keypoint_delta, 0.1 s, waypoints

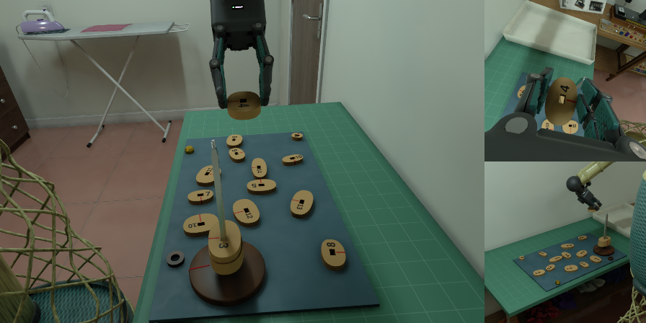R -7 165 453, 3 71 -70, -100 0 -4, 50. Camera 498, -3 54 84, 100 5 0

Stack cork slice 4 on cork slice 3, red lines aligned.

R459475435496499500506499498
